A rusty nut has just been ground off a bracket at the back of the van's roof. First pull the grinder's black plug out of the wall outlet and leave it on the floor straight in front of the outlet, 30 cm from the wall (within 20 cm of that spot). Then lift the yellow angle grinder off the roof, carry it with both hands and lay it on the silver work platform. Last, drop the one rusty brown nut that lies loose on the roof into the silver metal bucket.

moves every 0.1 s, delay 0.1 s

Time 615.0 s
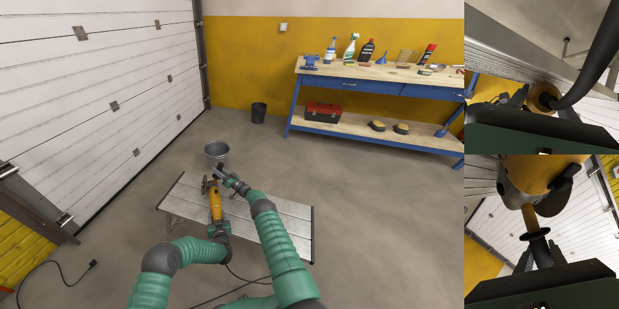C540 R475681429424483563448458426034e528638329 L479713373481539590402499480061e455623284 E471540

hold
R500494498500500500500
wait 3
R500494498500500500533 L500496498500500500534
R500496498 L500497498
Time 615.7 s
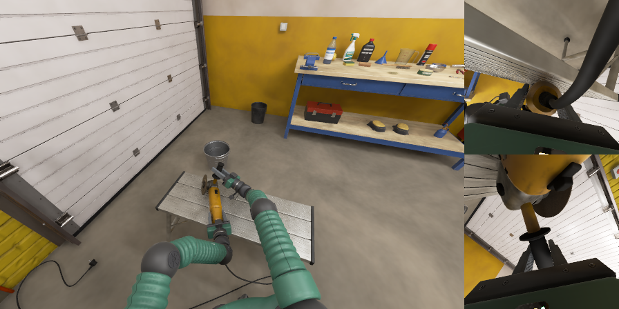C540 R475681429424483563448458425036e528637329 L479713373481539590402499480062e455623284 E471540

hold
hold
hold
R507501493498501499500 L500489496
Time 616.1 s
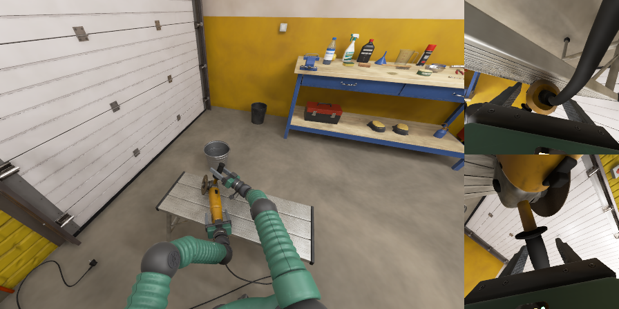C540 R475680429424483563448458425067e528637329 L479713374481539590402499480095e455623285 E471540

R518502484497501499500 L501474492
R528499476 L500459490
R535496471500500499500 L499450489500499500460
R537492469501500495500 L492447487499497499460
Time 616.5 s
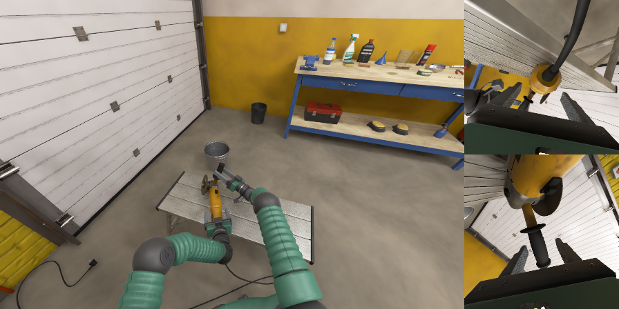C540 R483681422425486564447456427067e530630331 L479702371481539590402499480095e453614285 E471540

R538488469502500491500 L483449483498495499460
R534485472503500487500e502463498 L472456480498493499469
R528484478504501484500 L463465477497491498500
R522484484504501483500 L459472477497490498500
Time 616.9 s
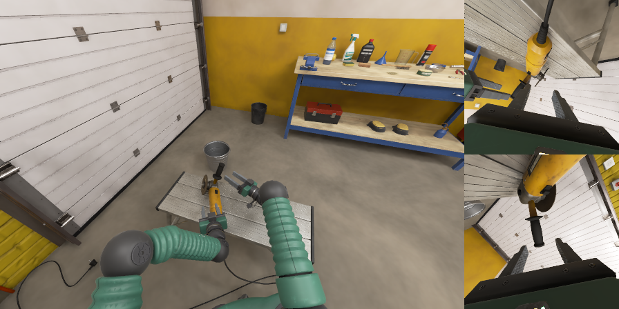C540 R498677411424495565440467427067e533615331 L471683364476542588404500473050e447595280 E471540

R518485487504501483500 L461476478497491498500
R517485489503501483500 L472484484498493499500
R516485490503501483500 L486492492
R516486491503501484500
